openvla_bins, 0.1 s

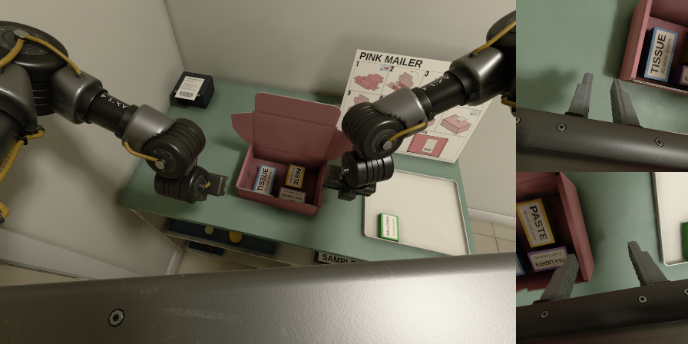R 219 47 676, 5 29 96, 97 21 -11, 66. L -120 24 676, 12 3 99, 97 22 -13, 24. Base. Camera 730, 0 -49 -87

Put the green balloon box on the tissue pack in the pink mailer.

144 136 127 128 128 128 152 128 128 128 128 128 128 56 128 128 128
